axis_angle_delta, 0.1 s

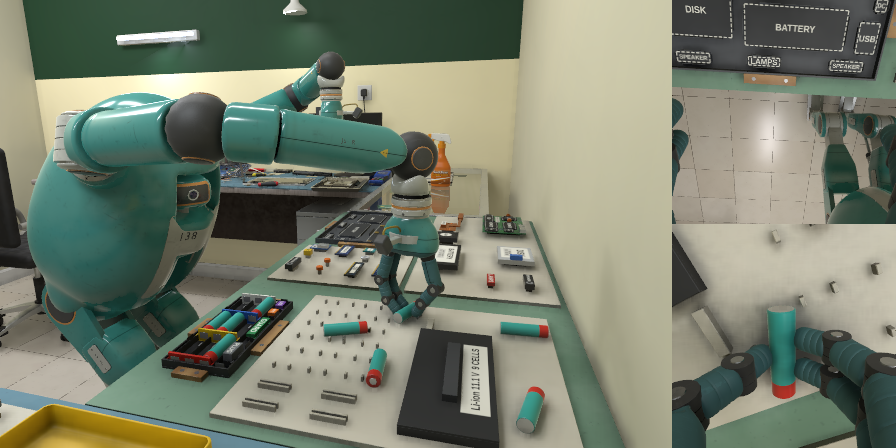R 655 -221 25, -1 0 -100, -93 36 1, 12, tips 0 -16 145, 12 14 146, -12 13 146. L 367 313 203, 0 0 -100, 0 -100 0, 126, tips 0 75 145, 12 -74 147, -12 -74 147. Base. Camera 750 -912 327, -28 93 -24, 96 29 -2

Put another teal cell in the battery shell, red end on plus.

right position: 0.0 0.0 0.6; gripper: 0.0; thumb: 0.0 1.3 -0.6; index: 0.0 -1.0 -0.4; middle: 0.0 -0.9 -0.4
